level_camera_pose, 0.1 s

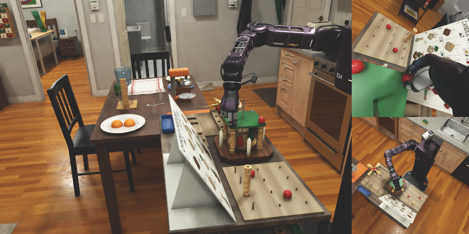R 192 450 960, 7 97 25, -29 26 -92, 19, tips 13 22 105, 20 53 105, 5 54 105, -8 35 47, -18 35 43. Base. Camera 617, -2 40 91, 100 5 0
R548613490507597525471526408019t500500500i500500500m500500500r500500500l500500500 B500500500

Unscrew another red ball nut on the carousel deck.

R548613490493596526524527407004t501513497i499494498m500495498r500499500l501499501
